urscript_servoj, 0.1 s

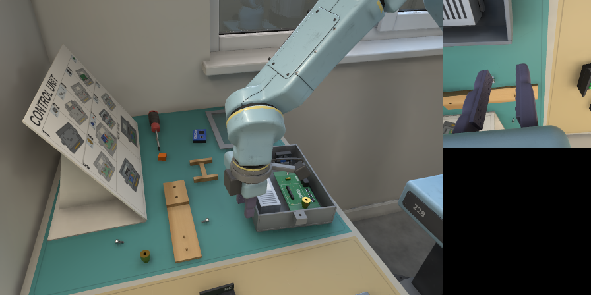R joints 17 41 14 99 -26 48 -14, 584 -73 76, -1 1 -100, -8 100 1, 29. Torso joints 516. Base. Camera 739 308 495, -21 -80 -57, -97 25 1
servoj([0.3026, 0.7196, 0.2388, 1.7343, -0.4488, 0.8401, -0.2484])
rq_move(153)
set_torso([0.516])
set_base([0.000, 0.000, 0.0000])

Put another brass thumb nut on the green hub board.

servoj([0.2857, 0.8434, 0.2842, 1.4861, -0.5380, 0.9995, -0.4829])
rq_move(149)
